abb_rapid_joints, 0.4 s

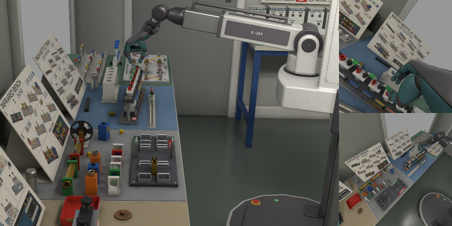R joints -4 96 127 5 -62 -10, 749 78 199, -4 -2 -100, 97 23 -4, 24, tips 15 28 122, 24 67 123, 6 68 123, -8 32 78, -18 32 70. Torso joints 640. Base. Camera 61 2127 849, 23 -90 -38, -96 -26 3
MoveAbsJ [-4.0,96.1,126.5,5.3,-61.8,-10.4], vmax, fine, tool0;
g_MoveTo 24.4;
Set_thumb [14.9,27.9,122.5];
Set_index [23.8,67.1,122.8];
Set_middle [6.2,67.5,122.6];
Set_ring [-8.2,31.6,78.0];
Set_little [-18.2,32.1,70.1];
Set_torso [639.5];
Set_base [0.0,0.0,0.0];

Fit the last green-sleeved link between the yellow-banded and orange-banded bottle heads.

MoveAbsJ [-3.6,95.4,75.1,6.7,-60.5,-12.4], vmax, fine, tool0;
g_MoveTo 24.9;
Set_thumb [15.0,27.7,122.5];
Set_index [23.7,67.6,123.2];
Set_middle [6.3,67.6,122.5];
Set_ring [-8.2,31.6,77.8];
Set_little [-17.8,32.4,69.8];
Set_base [-0.1,-0.1,0.0];
